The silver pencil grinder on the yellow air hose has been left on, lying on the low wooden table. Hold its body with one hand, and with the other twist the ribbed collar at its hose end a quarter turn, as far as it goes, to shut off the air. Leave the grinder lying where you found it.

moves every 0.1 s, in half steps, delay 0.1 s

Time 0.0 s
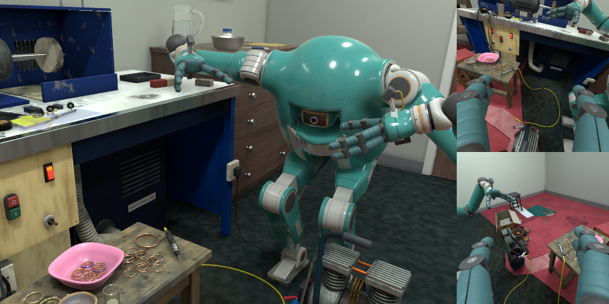C519 R487545522541534415409503458126t500425646i512574647m488574647e466545645 L567563459416539538537490592126t500575645i512426647m488426647e665588466

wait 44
R490506492500502500500t500507500i500493500m500493500 L496494504506502504500t500492500i500508500m500508500
R478512482500506498500t500512500i500488500m500488500 L492490510512502508500t500488500i500512500m500512500
R468518474500510498500t500511500i500489500m500489500 L486484514518502512500t500489500i500511500m500511500
R465524467500510498500t500509499i500490499m500490499 L484480516522504516500t500491500i500511500m500511500
R459530461502512498500t500507500i500489500m500489500 L484476516526504518500t500493500i500511500m500511500
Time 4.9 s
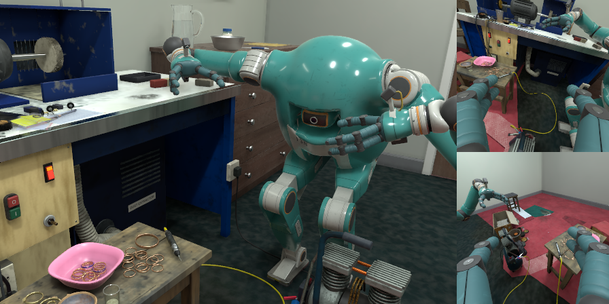C519 R483547519538533414408504462109t500436646i512562647m488562647e464544643 L565560461415531542539485591110t500564646i512437647m488437647e663591467

R457534457502514498500t500506500i500489500m500489500 L484472514528502518500t500494500i500511500m500511500
R457536455500514500500t500506500i500488500m500488500 L484470510530502518500t500494500i500511500m500511500
R459538453500512502500t500506500i500489500m500489500 L486470506530500518500t500494500i500511500m500511500
R463540451500512504500t500507500i500489500m500489500 L486470502532500516500t500493500i500511500m500511500
R471540452500510506500t500508500i500488500m500488500 L488472500532500516500t500492500i500511500m500511500
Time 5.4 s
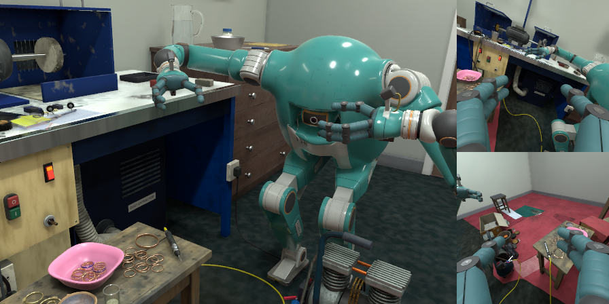C519 R471556507528534410404505472083t500446646i512546647m488546647e459539634 L561552464413504549545469584083t500554646i512454647m488454647e656599470

R483540450498506508500t500509500i500488500m500488500 L488474496532498514500t500491500i500512500m500512500
R495538448494504510500t500509500i500488500m500488500 L488476492532496514500t500491500i500512500m500512500
R511530456492500510500t500509500i500488500m500488500 L488478488532496512500t500491500i500512500m500512500
R520520470494494508500t500511500i500494500m500494500 L486480484532494510500t500490500i500506500m500506500
R524512480496492506500t500512500i500494500m500494500 L486482480532494510500t500489500i500505500m500505500
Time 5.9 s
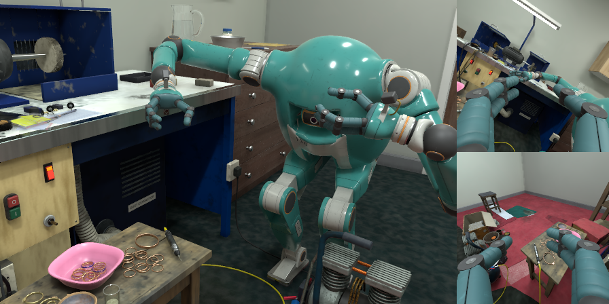C519 R468566493522532408403497476052t500459646i512528647m488528647e453533621 L558544463413478544549452572053t500541646i512471647m488471647e650606475

R522508484496494504500t500512500 L486484478534494511500t500488500
R518508488496494504500t500502499i500498499m500498499 L486490474534492507500t500496499i500505499m500505499
R514508490t500508498i500492498m500492498 L484494472532490504500t500488496i500511497m500511497
R512510490500496502500t500504500i500499500m500499500 L480500472532490502500t500496500i500500499m500500499
R508512490502496502500t500504500 L478506470534490501500i500497501m500497501
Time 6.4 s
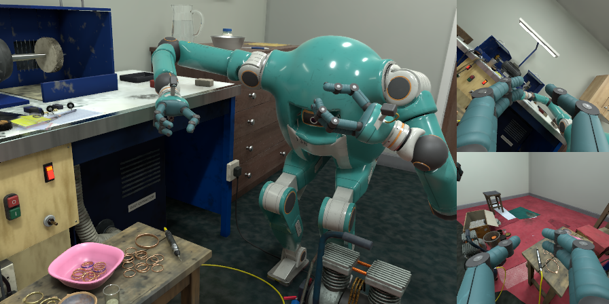C519 R473569489525530408405492471033t500472645i512521646m488521646e451534616 L554540456413460529549435558031t500527645i512479646m488479646e647611479

R504512490502496502500t500503500i500499500m500499500 L476512470534488497500
R504512490t500502500i500501500m500501500 L472518472532486493500t500501500
R502510490502498500500 L466528475528486488500
R502510492504498500500 L462536481526486484500i500499500m500499500
R500512492504498502500 L458542491520486478500
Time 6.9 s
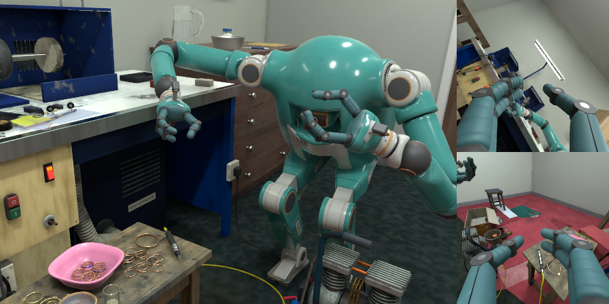C519 R474571487527531409405491469027t500477645i512521646m488521646e450535612 L546544447409458506541418541031t500525645i512477647m488477647e650610480

R502512490504498502500 L458546497512486474500
R500514490 L468536503502488478500
R500514490504500502500 L478522510498494484500
R500516488506500502500 L482518510496496486500e535336421
R498518484508498502500 L486522504492494484500e511358442
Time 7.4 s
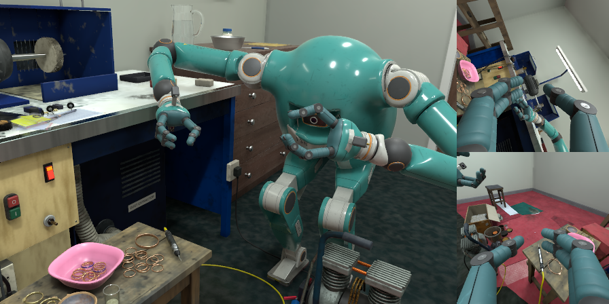C519 R474575484527535410406491468027t500477645i512521646m488521646e448535608 L536553448403475494521409536032t500525645i512476647m488476647e665584463

R496528482510498500500e490522476 L482528504490492480500
R496534476512498502500 L476532510486492478500
R496542470516498502500 L472536512480490476500
R499548462520498504500 L472542512478490474500
R501552460522498504500 L470544510476490474500
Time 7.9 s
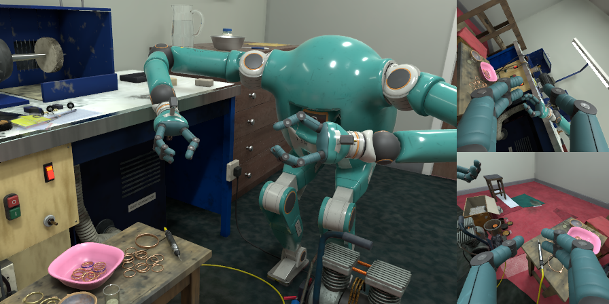C519 R474582479528542414406492466027t500477645i512521646m488521646e446540599 L531560450401489490505411545032t500525645i512476647m488476647e662556451

R503552460524500504500 L466548505476488474500
R505550462524500506500 L462554505478486474500
R505546466524498506500 L458564505482484474500
R506544468524498506500 L454572507484482474500
R508538470524498508500 L450580511486482474500
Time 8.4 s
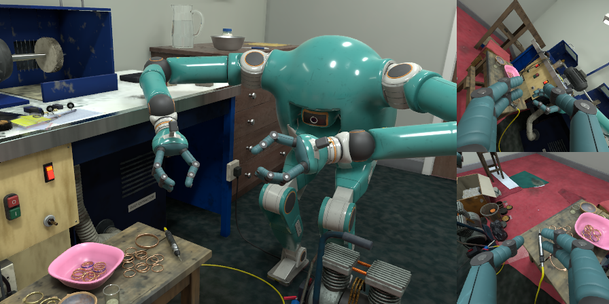C519 R474597468527563427407496463027t500477645i512521646m488521646e445549583 L520576452403511476476425561032t500525645i512476647m488476647e646551444

R508536472524500508500 L450584519488482472500
R506532474524500510500 L454586527488482472500
R506530478524500510500 L457588535486482474500e386536508
R506526480522500510500e513498442 L465584541484482476500e386536516
R504524482522500512500 L471576544482482476500e394544528
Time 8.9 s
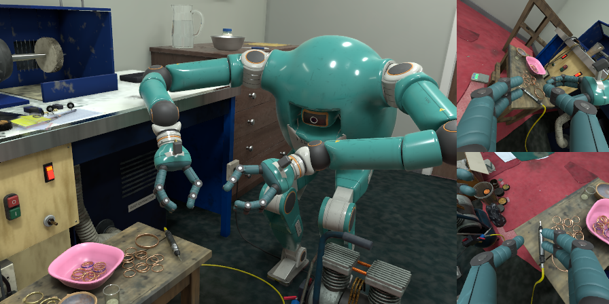C519 R476607462522578441408497462027t500477645i512521646m488521646e448553567 L509597456413528460451440563032t500525645i512476647m488476647e618560443

R502518482522500514500 L479566546478482478500
R502516484522502514500 L485556546474484482500
R500514488520502514500 L491546544472486486500
R498510490518502514500 L495532540472486490500
R498506490518504512500 L499518536472488494500
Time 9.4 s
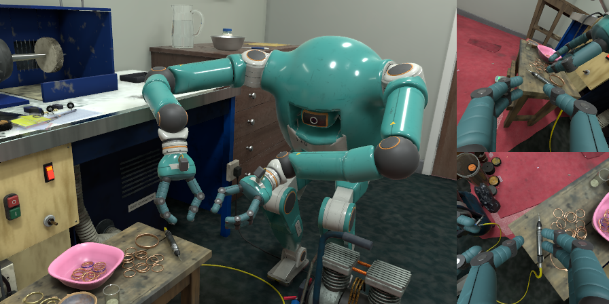C519 R476613457511591460408494462027t500477645i512521646m488521646e452552552 L502617468428533439431466564032t500525645i512476647m488476647e594573453

R498504492516504512500 L500510530474492496500
R498502494512502510500 L500502520478494498500
R498500498508502508500 L502498514486496500500
R498500500 L502500508494498502500
hold
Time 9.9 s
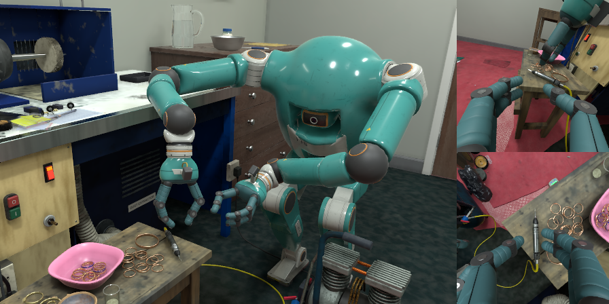C519 R475614456501596472407490464027t500477645i512521646m488521646e457551544 L503619475434521428425482563032t500525645i512476647m488476647e584579462

L498500500500500500500
hold
L500500500
hold
hold
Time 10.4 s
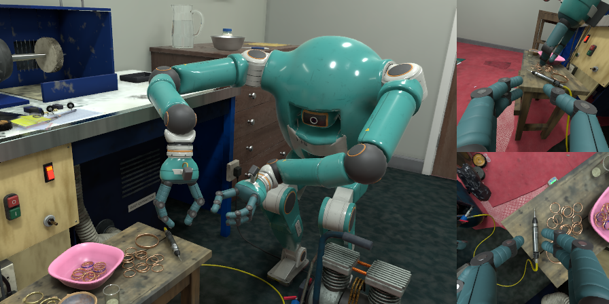C519 R475614456500596472407489464027t500477645i512521646m488521646e457550543 L503619475435520427424482563032t500525645i512476647m488476647e583580462

hold
R494506498
R486514496
R486524496
R490530498
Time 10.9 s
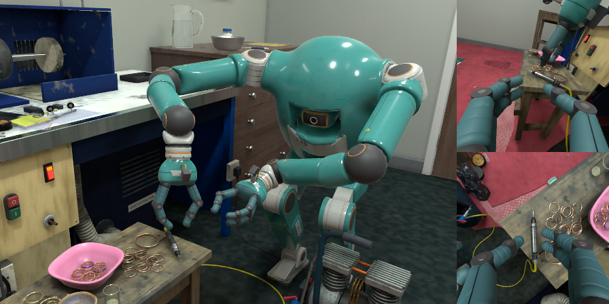C519 R474615455500596472407489464027t500477645i512521646m488521646e457551543 L503619475434521427424482563032t500525645i512476647m488476647e583580462

R492536500
R496538500
R498536500
R500534500
R500526500e504506498
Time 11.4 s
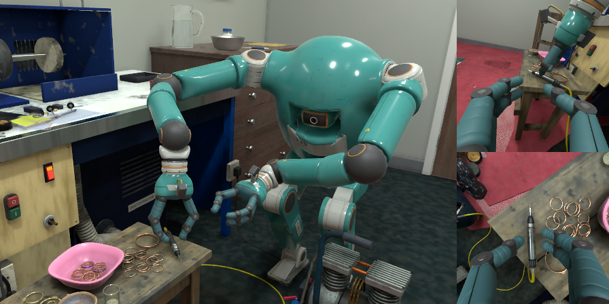C519 R472624455500596472407490464027t500477645i512521646m488521646e458556543 L503619475435521427424482563032t500525645i512476647m488476647e583580462

R500518502
hold
hold
hold
hold
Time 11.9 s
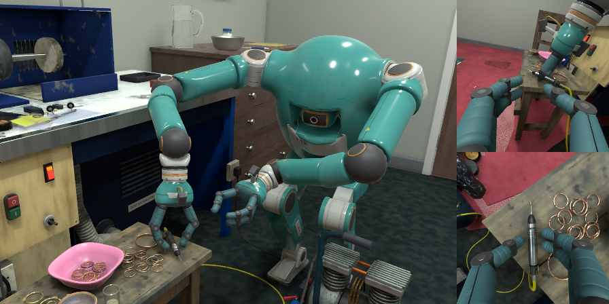C519 R472628455500596472407490464027t500477645i512521646m488521646e459557543 L503619475435521427424482563032t500525645i512476647m488476647e583580462

hold
hold
hold
hold
Rt500499501
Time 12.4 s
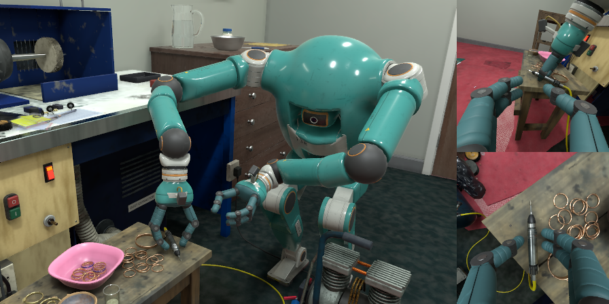C519 R472628455500596472407489464027t500477645i512521646m488521646e459557543 L503619475435521427424482563032t500525645i512476647m488476647e583580462

hold
hold
hold
hold
hold
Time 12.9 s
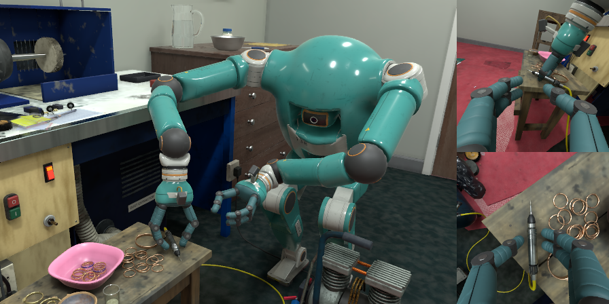C519 R472628455500596472407490464027t500477646i512521646m488521646e459557543 L503619475434521427424482563032t500525645i512476647m488476647e583580462

Rt500499500
hold
hold
hold
hold
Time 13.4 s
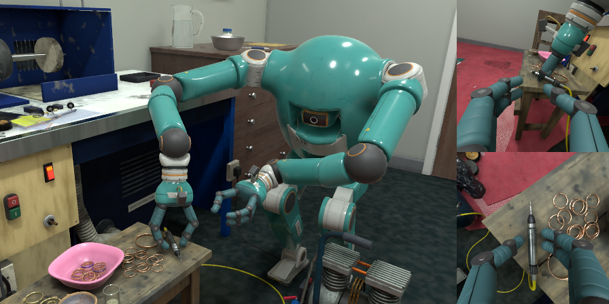C519 R472628455500596472407489464027t500477646i512521646m488521646e459557543 L503619475435521427424482563032t500525645i512476647m488476647e583580462

hold
hold
hold
hold
hold
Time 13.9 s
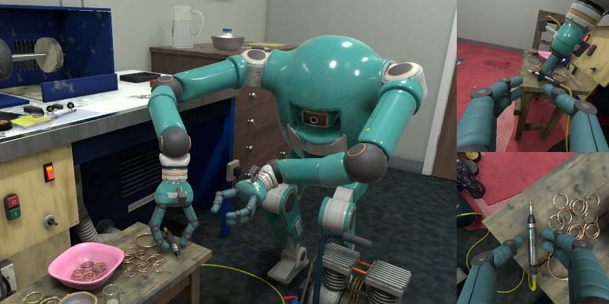C519 R472628455500596472407490464027t500477646i512521646m488521646e459557543 L503619475435521427424482563032t500525645i512476647m488476647e583580462

hold
Rt500498500
hold
hold
hold
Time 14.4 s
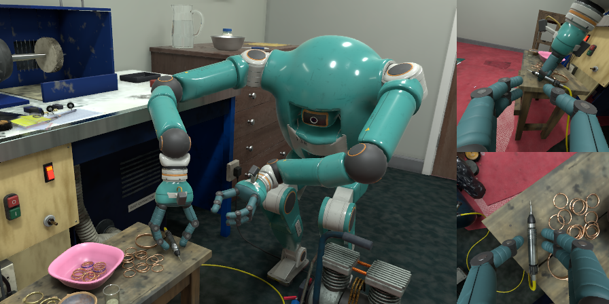C519 R472628455500596472407490464028t500477645i512521646m488521646e459557543 L503619475435521427424482563032t500525645i512476647m488476647e583580462

R500502500t500499500
R500504500
hold
hold
Rt500500501
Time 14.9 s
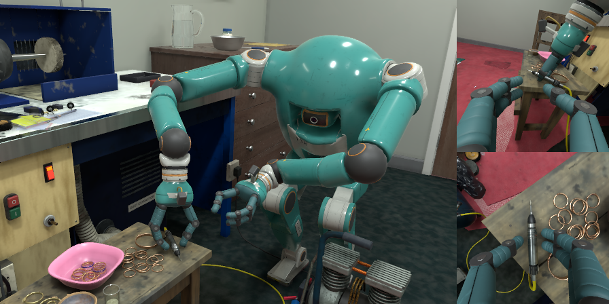C519 R472628455500596472407490464028t500476645i512521646m488521646e459557543 L503619475434520427424482563032t500525645i512476647m488476647e583580462

Rt500503500i500496500m500496500
Rt500504500
Rt500504500i500496500m500496500
Rt500504500i500496500m500496500
Rt500504500i500496500m500496500
